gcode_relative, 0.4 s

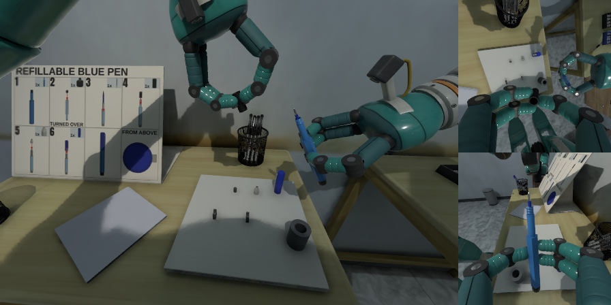R 424 -84 160, 2 86 -52, 100 -2 1, 9, tips 0 -15 129, 12 11 129, -12 11 130. L 433 17 232, 0 -37 -93, -23 -91 36, 3, tips 0 12 129, 12 -11 131, -12 -5 129. Base. Head 6 32. Camera 197 9 297, 85 9 -52, 10 -99 0

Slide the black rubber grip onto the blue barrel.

T1 G91 G1 X0.0 Y0.0 Z0.0 A0.0 B0.0 C0.0 S0.0
T2 G91 G1 X-14.1 Y-48.0 Z16.6 A-6.6 B1.3 C1.8 S0.0
